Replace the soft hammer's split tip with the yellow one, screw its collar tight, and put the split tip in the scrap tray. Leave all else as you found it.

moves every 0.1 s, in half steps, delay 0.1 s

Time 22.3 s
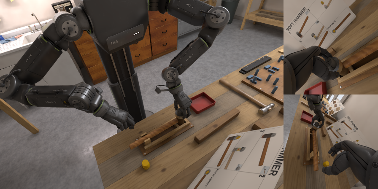C544 R462622332500600500598500480044t513511604i520567605m505567605r492534555l482533550e367575352 L525648360498600501437498578040t514488604i520434605m505436605r492464547l482465543e569566415

L498496502499406494500t505464488i498521495m500518494e403418376
L500496500499446494500i497522495m500519494
hold
hold
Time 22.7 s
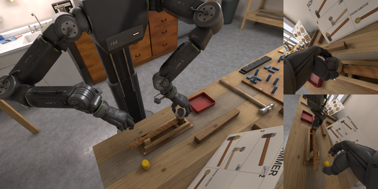C544 R462622332501600500598500480044t513511604i520567605m505567605r492534555l482533550e367575352 L525648360500600500407500537040t513487604i520434605m505435605r492464547l482465543e554555395

Lt506464487m500519493
Lt504467490i498520496m500517494
Lt501484497i499509499m500508498
L500498502500502500500t499500500i500499500m500499500
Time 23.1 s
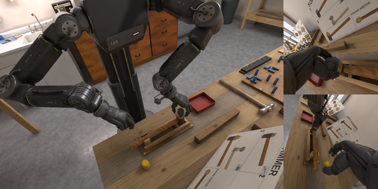C544 R462622332501600500598500480044t513511604i520567605m505567605r492534555l482533550e367575352 L525648360500600500407500536040t514487604i519434605m504436605r492464547l482465543e553555395

L500498502500506500500t499501500i500499500
L500498502500510500500t500501500i500498500m501498500
L500498502500524500500t500501500i500498500m501498500
L500500504500544500500t500503500i500496500m500496500e520492514
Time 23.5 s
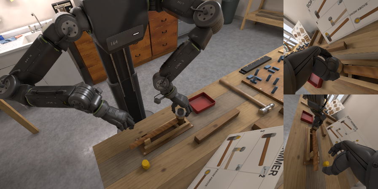C544 R462622332501600500598500480044t513511604i520567605m505567605r492534555l482533550e367575352 L525647360500600500408500540045t514490604i520431605m504433605r492464547l482465543e554554395

L500500504500574500500t499507500i500494500m500493500r500501504l500500501e545502539
L500500504500602500500t499504500i500496500r500501503l500502505e563502559
L500500504498620502500t499501500i501500500m501498500r500502506l500501504e578508584
L501500506498630502500i500502500m501501500r500500503l500501502e582512601
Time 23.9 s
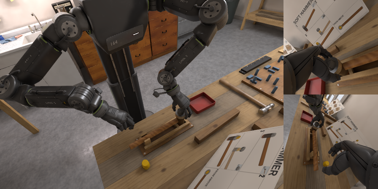C544 R462622332501600500598499480044t513511604i520567605m505567605r492534555l482533550e367575352 L525648360500600501437499577056t513495605i520426605m505427605r492465550l482466546e560554400

L501498506498632502500t500498500i500502500r500500503l500500501e575514606
L502498504498632500500r500500502l500500501e559502590
L502498502498632502500m500501500e534482550
L500498500496632502500r500500502l501500501
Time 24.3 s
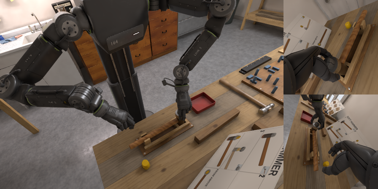C544 R463622332501600500598500480044t513511604i520567605m505567605r492534555l482533550e367575352 L525648360501600502511498599052t513493605i520428605m506428605r492465553l481467548e572555416

L500496498496624504500r500501502l501501502
Re500502500 L502494498496614502500e459434428
Re502502500 L502494500500608502500e456460435
Re502502500 L502496504502614500500l500500501e460492448
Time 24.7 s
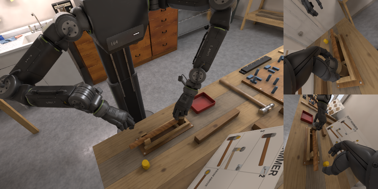C544 R462622332500600500598500480044t513511604i520567605m505567605r492534555l482533550e367575352 L525648359500600498576501565052t513493604i520428605m505428605r492466556l482468549e571546411

L503498506504622500500e468524463
L503500506502628498500e468552467
L503500506502630498500e467570474
L504500504502632498500e456574471
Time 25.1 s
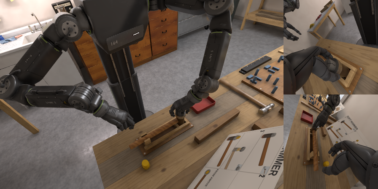C544 R462622332500600500598500480044t513511604i520567605m505567605r492534555l482533550e367575352 L524647360499600499600501496052t513493605i520428605m505428605r492467556l482468550e565548404

L504500504502630498500e443564458
L502502502502630498500
L500500502500630498500
L498498502500632498500e418496439
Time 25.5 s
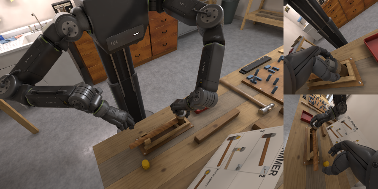C544 R462622332500600500598500480044t513511604i520567605m505567605r492534555l482533550e367575352 L525648360499600500567500426052t513493605i520428605m505429605r492467556l482468550e556558398

L498496500500632498500e417476441
L498498500500632498500
L500498502502632498500
L500498504502632498500
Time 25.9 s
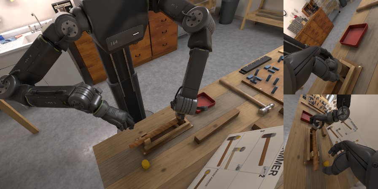C544 R462622332501600500598500480044t513511604i520567605m505567605r492534555l482533550e367575352 L525648360499600499493499400052t513493605i520428605m505429605r492467556l482468550e543556388

L500498504500632498500e480480486
L500498502500632498500e500488498
L498498502500632500500e519496508
L498498502500632500500e528496513
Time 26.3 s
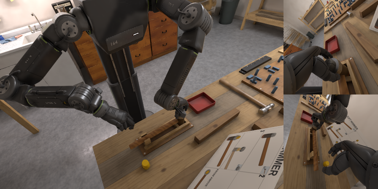C544 R462622332501600500598500480044t513511604i520567605m505567605r492534555l482533550e367576352 L525648360500600500423500436052t513493605i520428605m505429605r492467556l482468550e539552386

L498500502500630500500e528488513
L496498500498630500500e528480513
L496498502498632500500e534470516
L496500504500632502500e558492536
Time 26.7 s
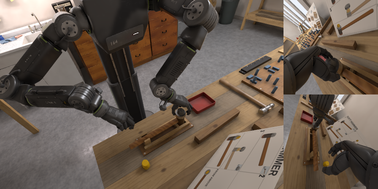C544 R462622332501600500598499480044t513511604i520567605m505567605r492534555l482533550e367575352 L525647360500600500402500520052t513493605i520428605m505429605r492467556l482468550e545548389

L499500506500622502500e579510555
L499500506500582500500
L500498504498540500500
L498498502
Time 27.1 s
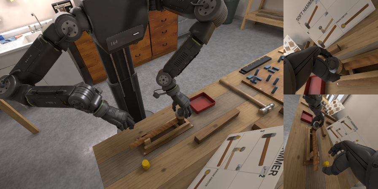C544 R463622332501600500598500480044t513511604i520567605m505567605r492534555l482533550e367575352 L525648360501600501428500569052t513493605i520428605m505429605r492467556l482468550e555549395

hold
hold
hold
Lm500501500e507504505
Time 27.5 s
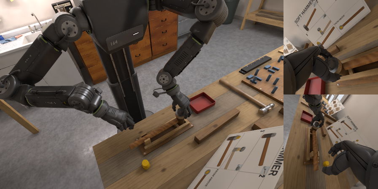C544 R462622332501600500598499480044t513511604i520567605m505567605r492534555l482533550e367575352 L525647360500600500428500570052t513493605i520428605m505429605r492467556l482468550e555548395

Lt500495500i500504500m500505500
L500500502500494500500e509514509
L500500502500476500500t500495500i500505500m500505500
L500500502500452500500t499500500i500505500m500505500
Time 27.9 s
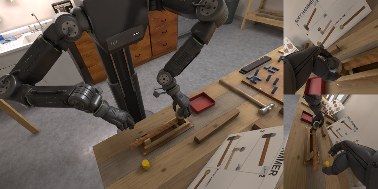C544 R462622332501600500598500480044t513511604i520567605m505567605r492534555l482533550e367575352 L525647360500600500427500568045t513490605i520431605m505432606r492467556l482468550e556550396

L500500502498420500500t501494500i500503500m500504499e469522479
L500500504500392500500t502479497i499509499m499509498r500500498l500500498e443504458
L498500504500376500500t504465490i498515497m499515495e423490446
L498498502500368498500t505462487i498517496m499517494r500500497l501500498e426484452
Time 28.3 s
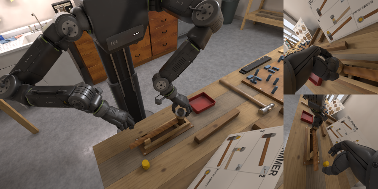C544 R462622332500600500598500480044t513511604i520567605m505567605r492534555l482533550e367575352 L525648360499600500403499524042t512489605i520434605m505435605r492467555l482467549e552553393

L500498502500368498500t505462487i498519496m500518494l501499498e440490465
L502498502500368498500t504465489i499518496m500517495r500500498e453500475
L502498502500368500500t504468491i499516497m500515496r500500498l500500498e466504484
L502498502500366500500t503473493i499513498m500513497r500500498l500500498e479508492
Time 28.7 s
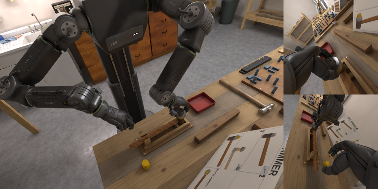C544 R462622332501600500598500480044t513511604i520567605m505567605r492534555l482533550e367576352 L525648360500600500415500447040t512488605i520434605m505435605r492467552l483467547e541551387

L502498502500366500500t503479496i498510499m500510498r500500498e494512501
L502498502500368500500t503483497i498507499m500507498r500500498l500500498
L502498502500368500500t503486498i499505499m500506498r500500498
L504498502500368500500t503488499m500505499r500499498l500499498
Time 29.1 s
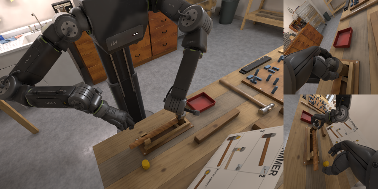C544 R462622332501600500598500480044t513511604i520567605m505567605r492534555l482533550e367576352 L525648360500600500480500402041t512489604i520434605m505435605r492467550l482467545e539553386

L504498504500366500500t503485498i499507499m500506499
L504498504500366500500t504477496i499510499m500509498
L505498506500366500500t505470493i499513498m500513496r499499499l500499500e586520569
L505498506500368500500t505469492i499514498
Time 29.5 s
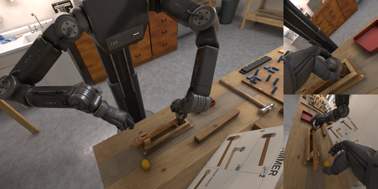C544 R462622332501600500598499480044t513511604i520567605m505567605r492534555l482533550e367575352 L525647360500600500557500418041t512489605i520434605m505435605r492466548l482466543e550557392

L505498506500368500500t505470492l500499500
L505498506498368502500t506472493i498513498r500499499
L503498506498366502500t506473494i498512498
L503498506498366502500t506476495i498512498m499512497r500499499
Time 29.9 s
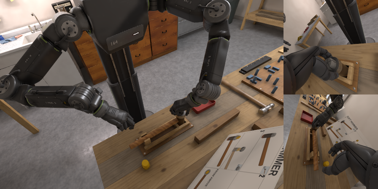C544 R462622332501600500598499480044t513511604i520567605m505567605r492534555l482533550e367575352 L525647360501600500599499484041t512488604i520434605m505435605r492465547l482465543e564557406

L501498506500366502500t505477495i499511498m500510497
L498498504498372502500t505479496i499510498m500510498
L498498504498398502500t504480496m500509498
L500498504498426502500i499509499e485454474
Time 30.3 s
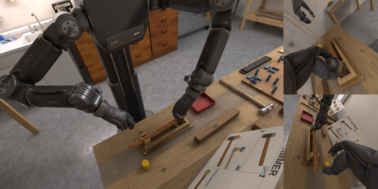C544 R463622332500600500598500480044t513511604i520567605m505567605r492534555l482533550e367575352 L525647360500600500580500559041t513489605i520434605m505435605r492464547l482465543e571549413

L500498504500448500500m500508498e493480489
L500498504500456498500t503479496
L501500506500458498500t503477496i499510499m500509498
L501498506500458498500t503476495i499511498e502506504
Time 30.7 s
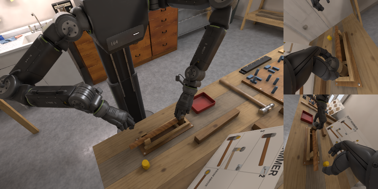C544 R463622332500600500598500480044t513511604i520567605m505567605r492534555l482533550e367575352 L525647360499600500556500583041t513489604i520434605m505435605r492464547l482465543e570543410

L498498504500436500500i499512498m500510497e510530517
L498498502500406500500e518568538
L496498504500382500500i499511498e518608554
L499498506502372498500e501626546
